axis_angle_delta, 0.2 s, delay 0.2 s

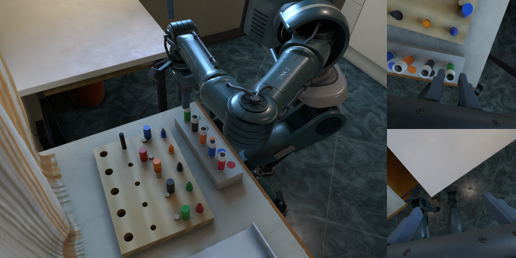R 372 -187 222, 0 0 -100, 0 -100 0, 110. L 349 189 128, 0 0 -100, 36 -93 0, 25. Base. Camera 375 849 727, -6 -67 -74, -100 7 1

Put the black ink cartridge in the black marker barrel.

right position: 0.0 0.0 0.0
left position: 7.8 3.3 0.8; rotation: 0.39 0.27 0.88 0.1
base: 0.0 0.0 0.0
